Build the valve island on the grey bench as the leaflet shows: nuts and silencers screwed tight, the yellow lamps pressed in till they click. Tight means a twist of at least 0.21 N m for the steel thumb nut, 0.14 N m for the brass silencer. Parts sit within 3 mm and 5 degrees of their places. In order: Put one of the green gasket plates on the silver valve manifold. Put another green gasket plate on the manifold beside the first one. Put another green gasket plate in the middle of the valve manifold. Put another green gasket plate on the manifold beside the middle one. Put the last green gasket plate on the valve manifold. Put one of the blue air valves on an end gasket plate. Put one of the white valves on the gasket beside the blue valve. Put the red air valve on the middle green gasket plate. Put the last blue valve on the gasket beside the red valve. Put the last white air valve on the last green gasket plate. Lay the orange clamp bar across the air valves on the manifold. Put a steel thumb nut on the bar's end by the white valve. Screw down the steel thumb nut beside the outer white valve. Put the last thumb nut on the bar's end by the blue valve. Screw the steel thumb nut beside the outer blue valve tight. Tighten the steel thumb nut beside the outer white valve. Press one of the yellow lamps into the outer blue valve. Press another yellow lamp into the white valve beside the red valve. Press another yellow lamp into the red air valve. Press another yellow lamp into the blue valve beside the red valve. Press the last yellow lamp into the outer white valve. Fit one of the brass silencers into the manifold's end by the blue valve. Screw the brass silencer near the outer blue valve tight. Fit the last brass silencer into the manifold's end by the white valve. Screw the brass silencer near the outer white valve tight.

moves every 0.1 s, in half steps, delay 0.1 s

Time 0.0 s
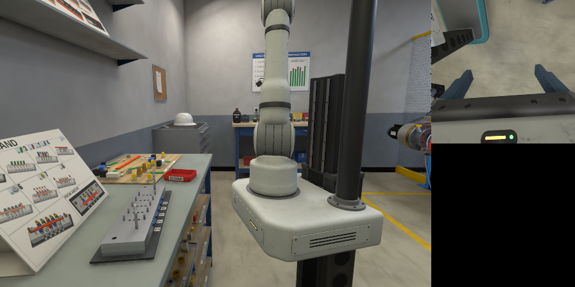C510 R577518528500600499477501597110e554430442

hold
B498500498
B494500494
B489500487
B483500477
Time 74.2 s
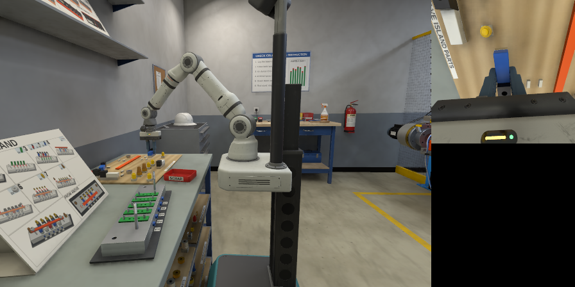C510 R410572571500600500400500505022e476452547

hold
R504480483500496500500
R508464461500490500500
R516464430500480500500
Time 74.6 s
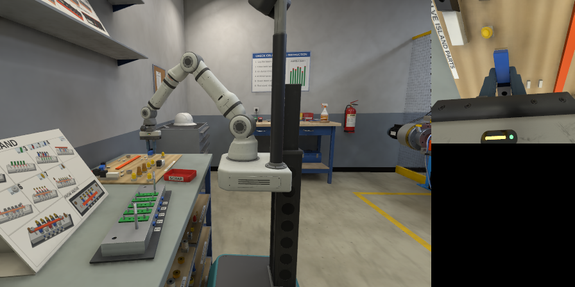C510 R410571570501600500400501504022e477451546

R522476406500474500500
R522484395500472500500
R523486392499472498500
R524486394499470498500
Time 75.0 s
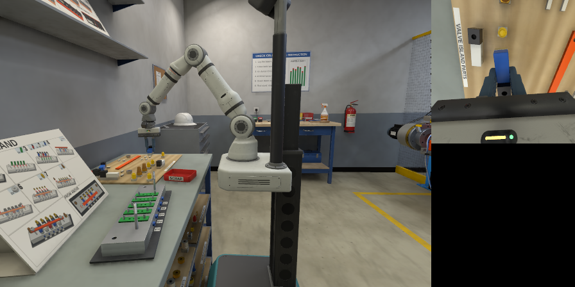C510 R414565552500600501401500487022e483444536

R522486395499470498500
R523488392497472500500
R523488392498472501500
R522488395500470500500
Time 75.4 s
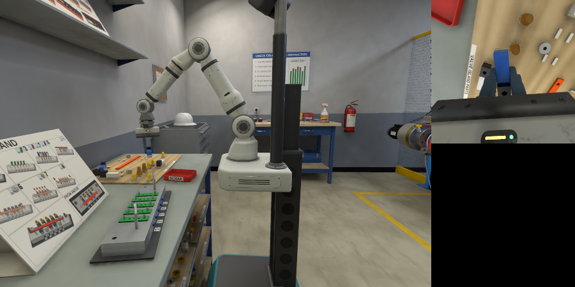C510 R419562528501600500406501466022e488440526

R522486395499470498500
R521486394497472500500
R521486394498472501500
R524486394500470500500
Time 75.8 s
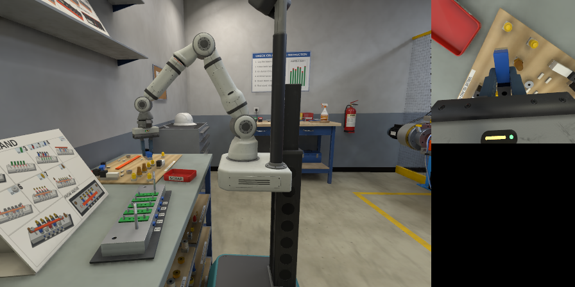C510 R424559505501600500416501446022e493438517

R523488392499470498500
R521488394499472498500
R520488395499472498500
R521486394497472500500
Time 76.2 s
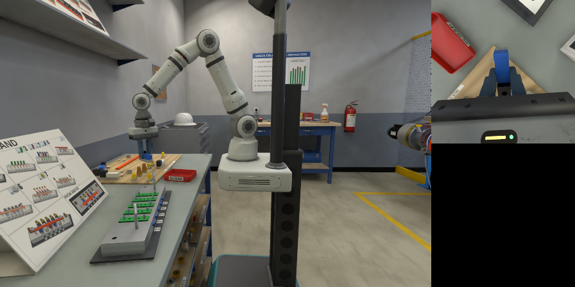C510 R429557482501600501430501429022e496438508

R521486394497472500500
R521486394500470500500
R521488394500470500500
R520488392497472500500
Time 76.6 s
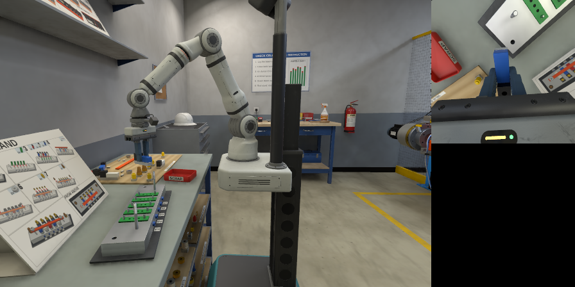C510 R434554460501600501447501415022e497439499

R521486394497472500500
R521486394500470500500
R521488394500470500500
R521488394499472498500
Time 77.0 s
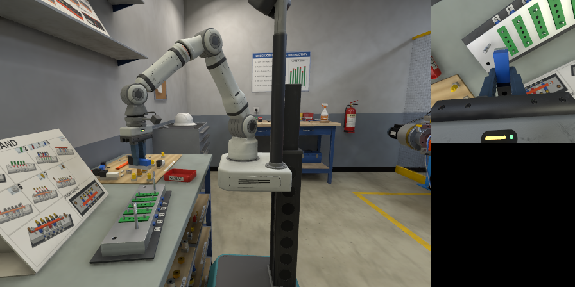C510 R439551436500600501467501406022e498443489

R521488394497472500500
R523490392498472501500
R521498394500472500500
R521516399499472498500
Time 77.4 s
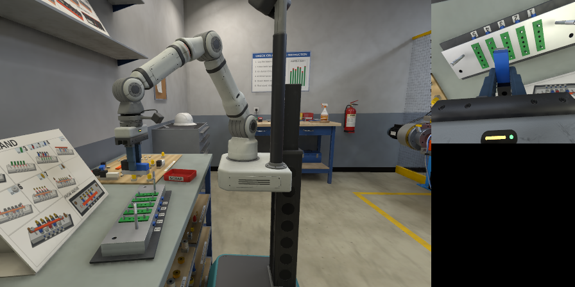C510 R444549413500600501487501401022e498449478

R519538406499474498500
R515560429498480501500
R509576452498488501500
R504566478497494500500
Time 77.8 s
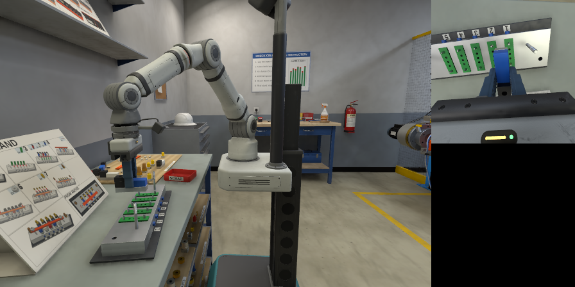C510 R448557394500600501506501400022e496459464

R502546493
R500522500
hold
hold
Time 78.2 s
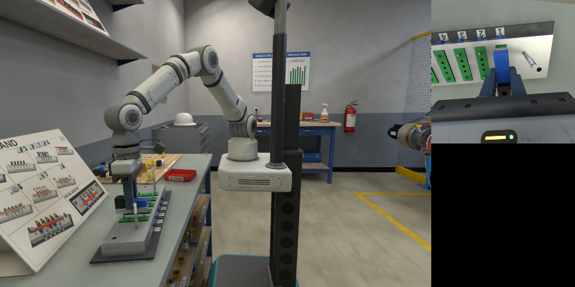C510 R449568391501600500509500400022e494464460

hold
R503506503
R505516503
R504518502
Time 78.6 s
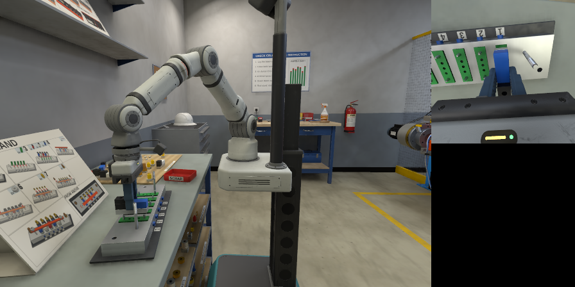C510 R449569391501600500509500400022e494464460

R501516502
R500516500
R500516500
R500510500
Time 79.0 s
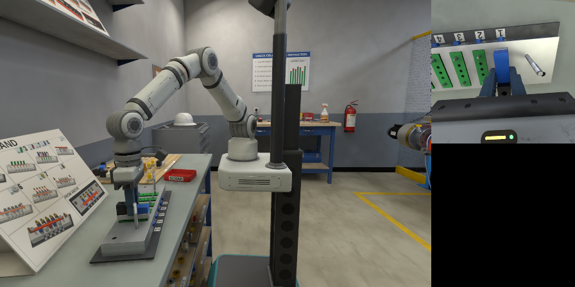C510 R449573391501600500509500400022e493466459

hold
hold
R500504500501500502514
R500504500501500502509
hold
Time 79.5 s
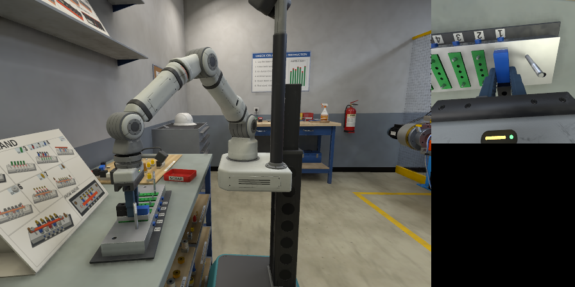C510 R449573391500600500509500400022e493466458

hold
R501486502
R500464500
R494450511
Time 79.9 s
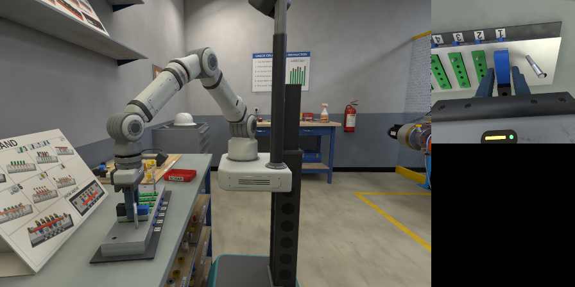C510 R450573391500600501509501400031e493466458

R482446531498500501500
R467458556500502503505
R452480576501504504500
R445500588500504506500
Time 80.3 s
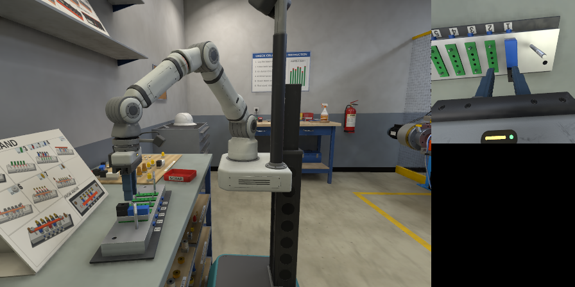C510 R446562397499600500508500400031e494459465

R443506593500504506497
R443504593500504506500
R443506593500502506500
R443508593501502507500
